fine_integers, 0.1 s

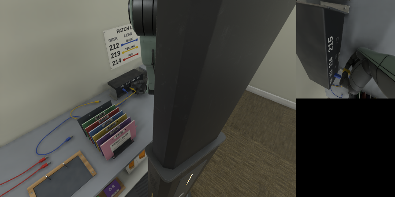R 533 -105 872, 20 98 0, 7 -1 -100, 1, tips 24 41 128, 25 67 130, 8 55 75, -14 52 67. Base. Camera -260 237 1552, 63 -39 -67, -53 -85 0
53332,-10503,87219,-15713,1028,-2079,52,2427,4137,12817,2485,6737,13049,820,5460,7521,-1351,5197,6701,0,0,0

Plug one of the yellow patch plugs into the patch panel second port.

54404,-10323,87124,-15641,992,-2342,0,2730,5741,11967,2711,5337,12251,822,5458,7531,-1353,5152,6693,4,0,2
